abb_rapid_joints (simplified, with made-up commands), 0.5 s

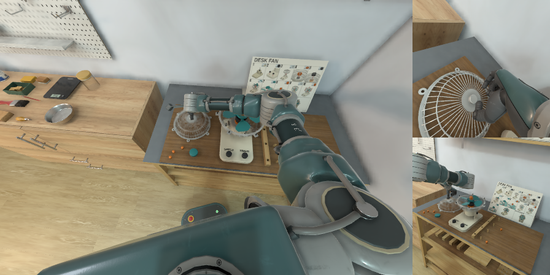R joints 67 27 -94 80 32 -60 78, 637 -53 98, 1 -2 -100, 100 -9 1, 20, tips 16 23 107, 17 71 108, 6 44 74, -10 40 66, -21 39 60. Torso joints 840. Base. Head -14 60. Camera 119 -18 724, 48 -11 -87, -23 -97 0
MoveAbsJ [66.6,26.6,-93.9,80.3,32.0,-60.5,78.4], v10, fine, tool0;
g_MoveTo 20.0;
Set_thumb [16.5,22.6,106.6];
Set_index [17.0,71.5,108.0];
Set_middle [6.4,43.8,74.3];
Set_ring [-9.7,40.2,65.8];
Set_little [-21.3,39.3,59.6];
Set_torso [840.0];
Set_base [0.0,0.0,0.0];
Set_head [-13.5,60.3];

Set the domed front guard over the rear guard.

MoveAbsJ [64.6,25.1,-95.6,77.9,29.8,-58.4,80.7], v60, fine, tool0;
g_MoveTo 19.6;
Set_thumb [16.4,22.3,106.2];
Set_index [16.7,71.7,108.2];
Set_middle [6.4,43.8,74.4];
Set_ring [-9.6,40.2,65.4];
Set_little [-21.4,39.3,59.2];
Set_torso [838.8];
